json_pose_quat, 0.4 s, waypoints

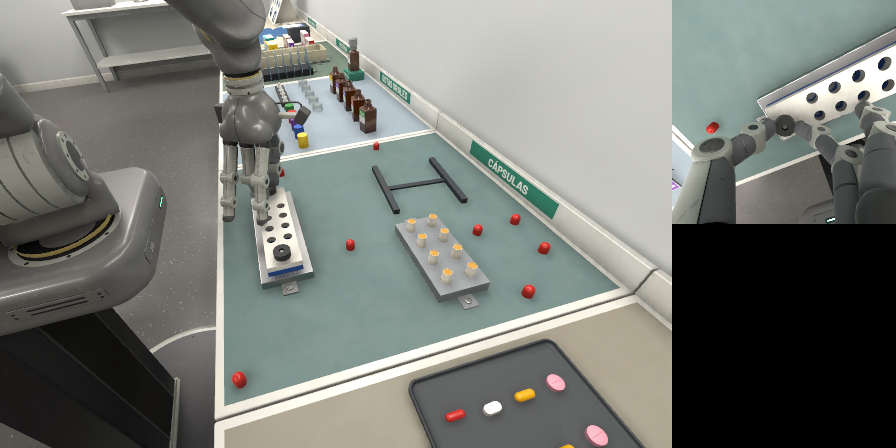R 364 88 61, 0 0 -100, -53 -85 0, 21, tips 0 -22 175, 30 95 176, 0 23 178, -30 103 173. Base. Camera 361 -472 407, 18 74 -65, 96 -28 -6
{"arm": {"position": [0.364, 0.088, 0.061], "rotation": [0.002, 0.962, -0.273, -0.001], "gripper": 0.021, "thumb": [0.000, -0.022, 0.175], "index": [0.030, 0.095, 0.176], "middle": [0.000, 0.023, 0.178], "ring": [-0.030, 0.103, 0.173]}, "base": [0.000, 0.000, 0.000]}

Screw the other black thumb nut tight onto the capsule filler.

{"arm": {"position": [0.369, 0.085, 0.076], "rotation": [0.002, 0.966, -0.257, -0.001], "gripper": 0.036, "thumb": [0.000, -0.032, 0.175], "index": [0.030, 0.108, 0.169], "middle": [0.000, 0.031, 0.177], "ring": [-0.030, 0.113, 0.167]}, "base": [0.000, 0.000, 0.001]}
